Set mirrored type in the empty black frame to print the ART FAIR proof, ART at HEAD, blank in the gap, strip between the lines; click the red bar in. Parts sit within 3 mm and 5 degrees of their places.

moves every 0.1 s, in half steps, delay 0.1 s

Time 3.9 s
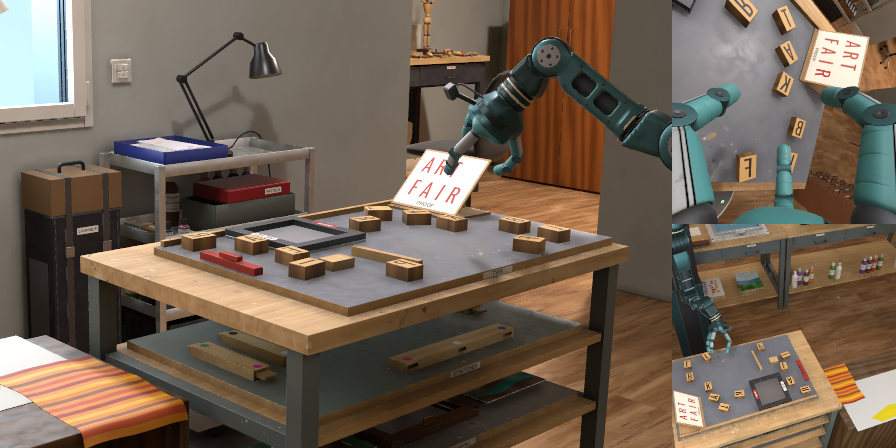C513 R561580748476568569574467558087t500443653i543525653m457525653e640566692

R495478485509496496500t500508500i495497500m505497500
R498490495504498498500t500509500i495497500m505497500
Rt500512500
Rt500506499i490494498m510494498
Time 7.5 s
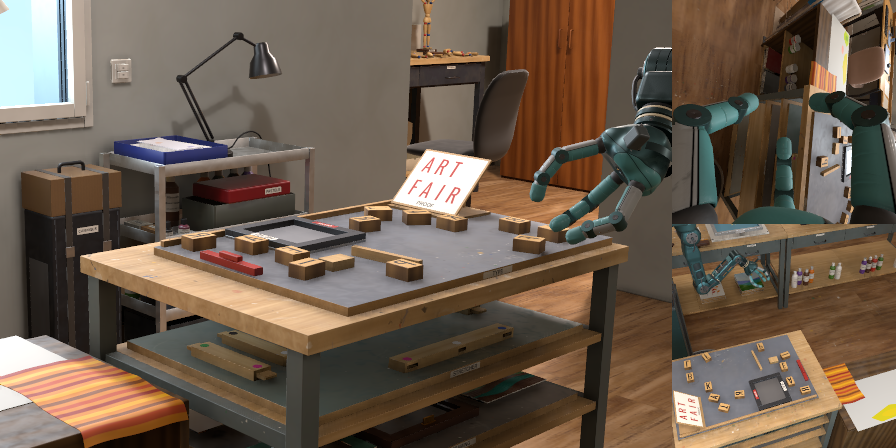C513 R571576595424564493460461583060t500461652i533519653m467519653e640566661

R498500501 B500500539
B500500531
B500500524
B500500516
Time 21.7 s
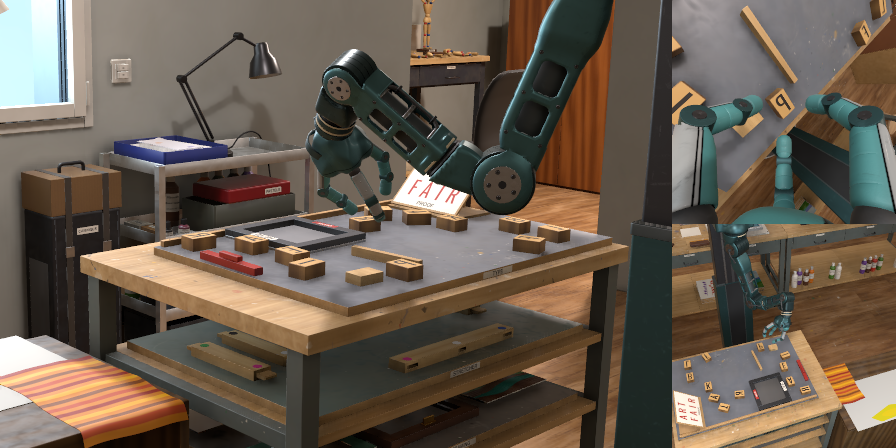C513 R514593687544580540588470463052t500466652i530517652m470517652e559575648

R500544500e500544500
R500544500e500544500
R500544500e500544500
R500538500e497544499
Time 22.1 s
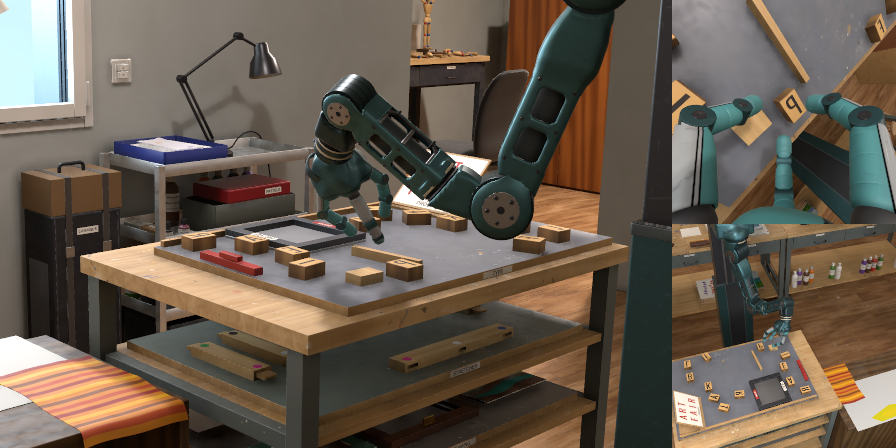C513 R514602687544580540588470463052t500466652i530517652m470517652e559584648

R500526500e494538501
hold
hold
hold
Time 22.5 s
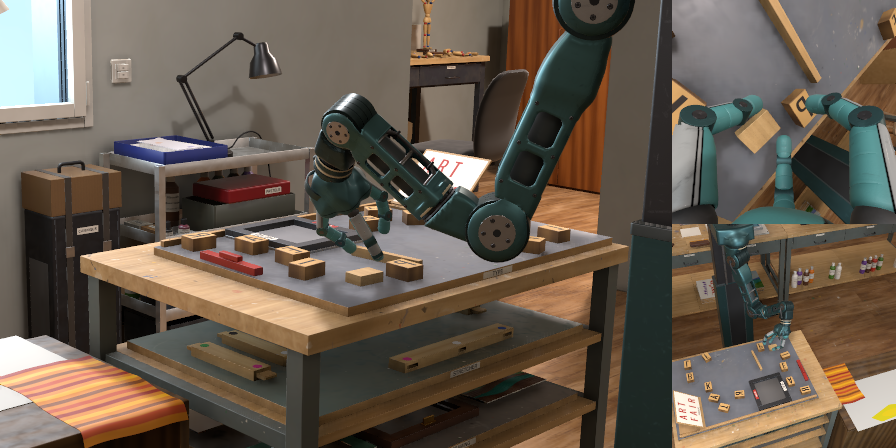C513 R514608687544580540588470463052t500466652i530517652m470517652e558592648

hold
hold
R508514494502502499500
R515528489
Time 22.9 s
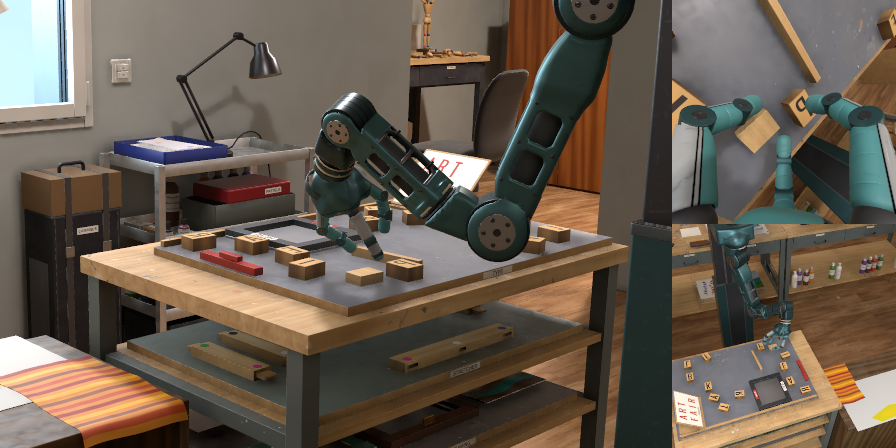C513 R514607687544580540588470463052t500466652i530517652m470517652e559591648

R517532488
R510526493
R505524496
R502522499
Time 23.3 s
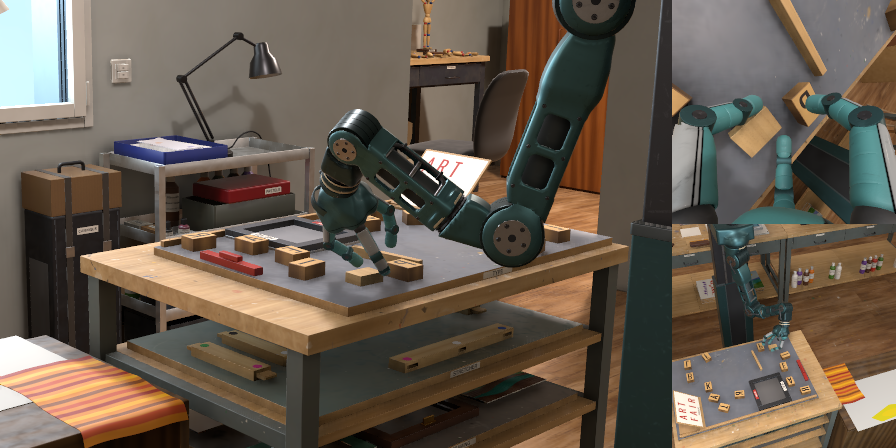C513 R516613685545580541588470462052t500466652i530517652m470517652e563593646

R500514500
hold
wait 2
Rt500507500m506496500
R500500500
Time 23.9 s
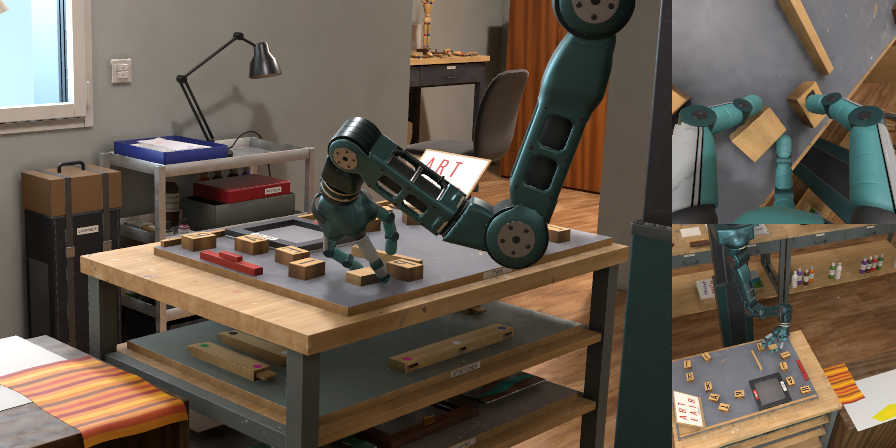C513 R517616685545580541588470462052t500466652i530517652m470517652e565593646

hold
Rm503498500
Rt500503500m504497499
Rt500504500m506497499
Rt500505500m507496498
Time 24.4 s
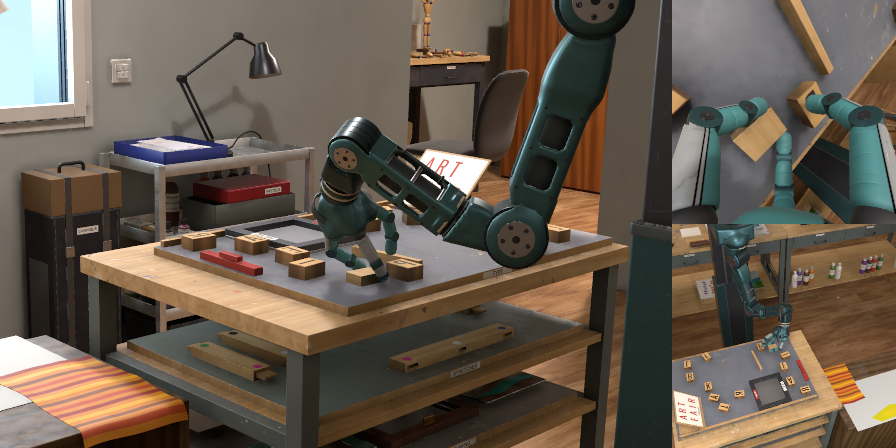C513 R517616685545580541588470462045t500472653i530517652m475514653e565593646

Rt500505499m508495498
Rt500505498m509495497
Rt500505497m509495496
hold
hold
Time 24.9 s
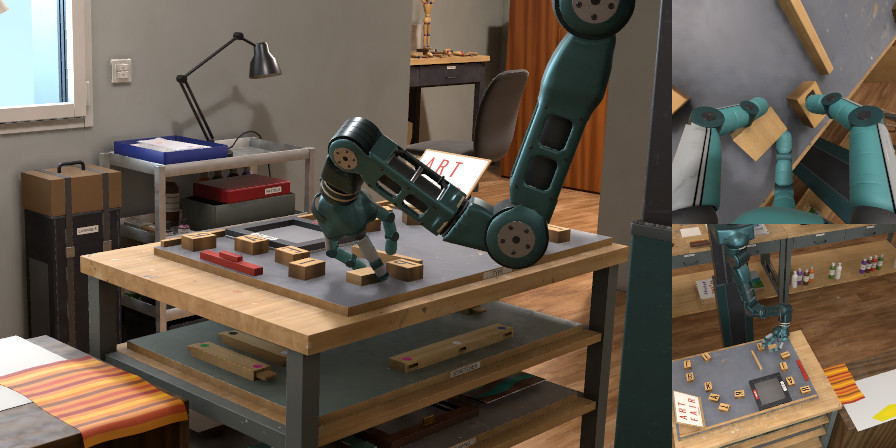C513 R517616685545580541588470462043t500472653i530517652m476514653e565593646

R500484500
R498468505501498502500
R485458529507492510500
R469460558512486517500
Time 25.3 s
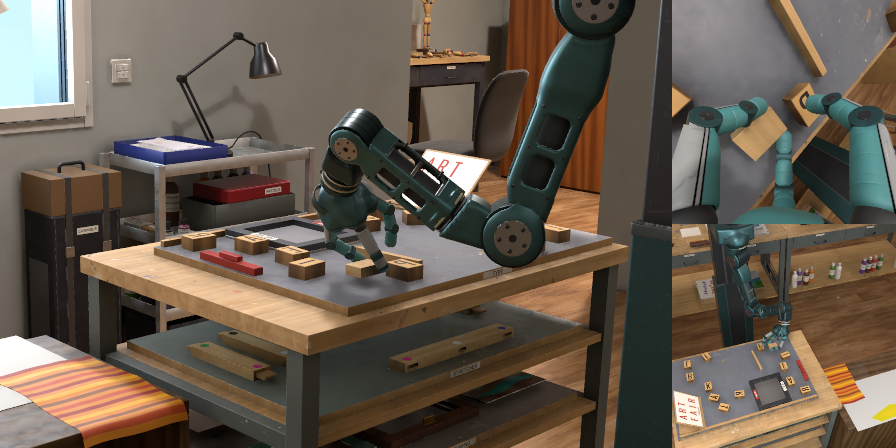C513 R516612686543580542588471463043t500471653i530517652m477513652e564593646

R460466580515484519500
R456476586515486518500
R455486589511488515500
R452492588509490509500
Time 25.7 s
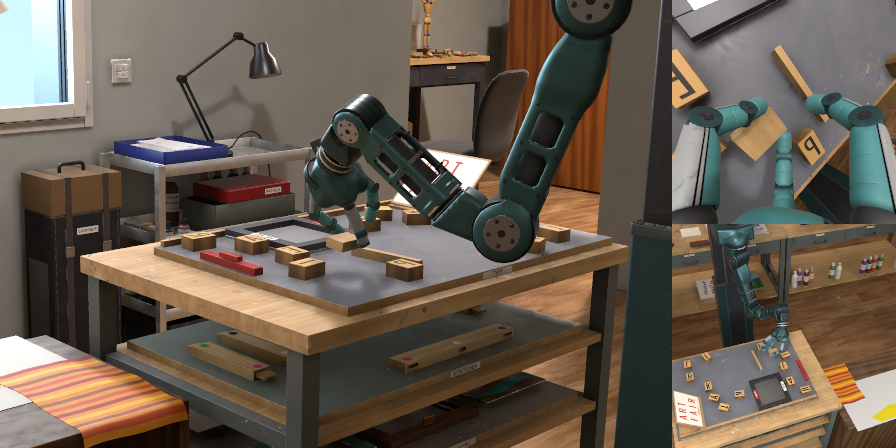C513 R507605702528580553595486470043t500471653i530517652m477513652e562592650

R451496590
R450500589502498499500
R451504590498500495500
R451506590493504490500
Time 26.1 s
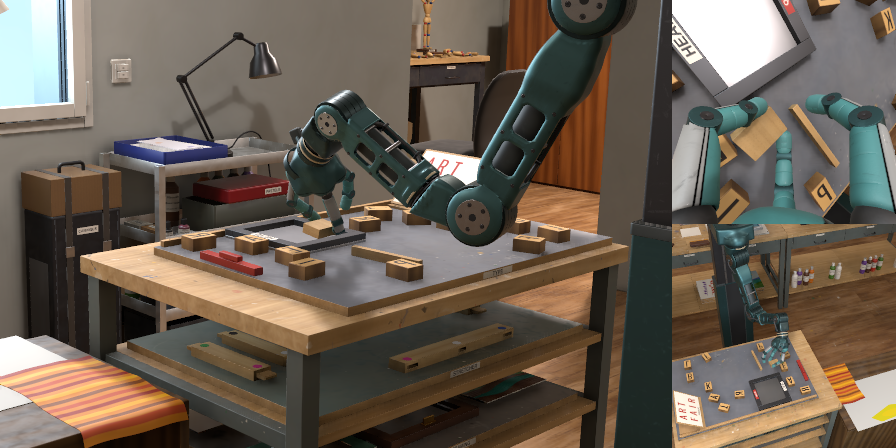C513 R497605721526579556596488473043t500471653i530517652m477513652e554588658

R449512591488506483500
R450516587485508481500
R462518566486506484500
R475514542491504489500
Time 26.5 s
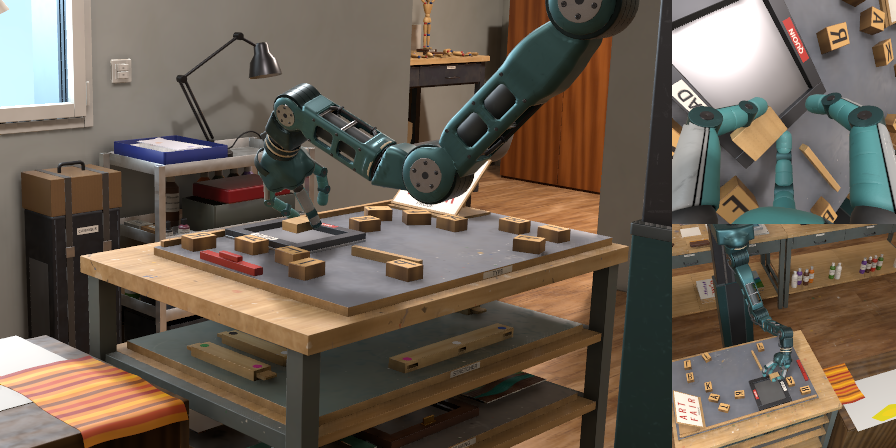C513 R487607739538580547592474470043t500471653i530517652m477513652e538576671

R490510518495502494500
R497502503
hold
hold
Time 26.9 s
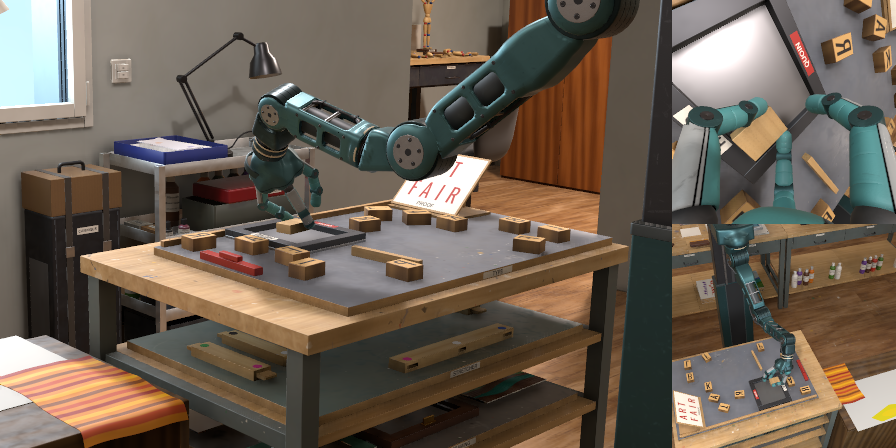C513 R485609742542579544590470469043t500471653i530517652m477513652e532568677

R501508497499502503500
R500516496499504503500
R502518495
R501514497
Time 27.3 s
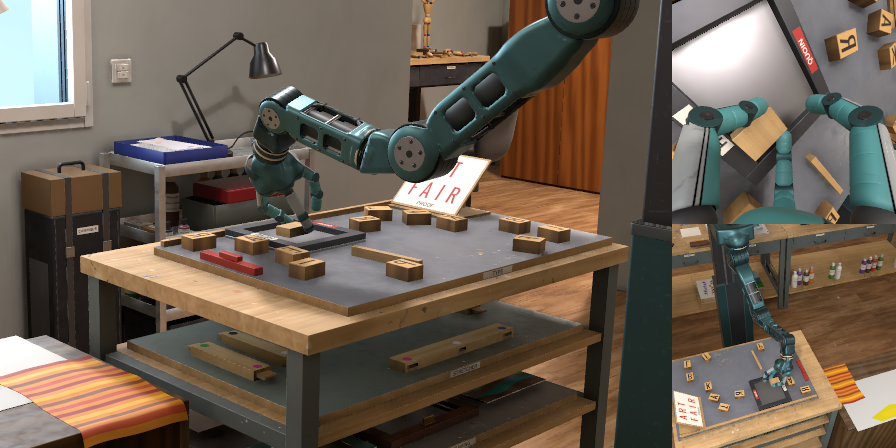C513 R486611742541580543590471468043t500471653i530517652m477513652e533569676

R500516500
R500516500
R500514500
R500510500
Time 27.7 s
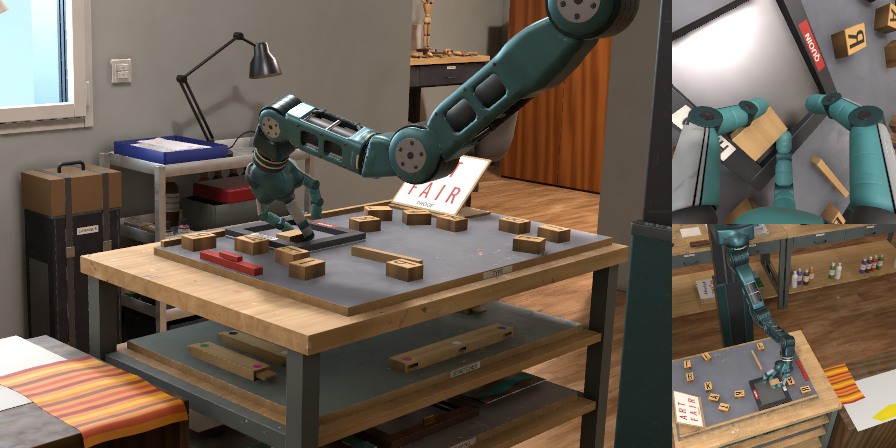C513 R486614742542580543590471468043t500471653i530517652m477513652e533569676

hold
hold
hold
Rt500495500m494504500
Rt500491500m489506500
